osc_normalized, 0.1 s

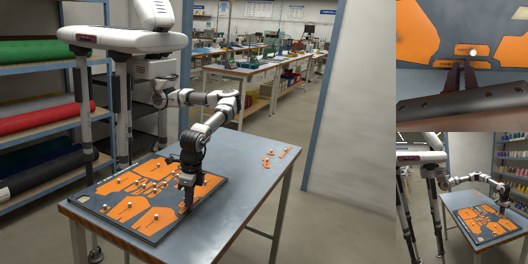R 645 -385 37, 0 0 -100, -25 97 0, 11. Base. Camera 1100 -1130 622, -47 81 -35, 85 52 6

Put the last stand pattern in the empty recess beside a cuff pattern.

[-0.003, 0.001, -0.012, 0.000, 0.000, 0.007, 1.00, 0.000, 0.000, 0.000]
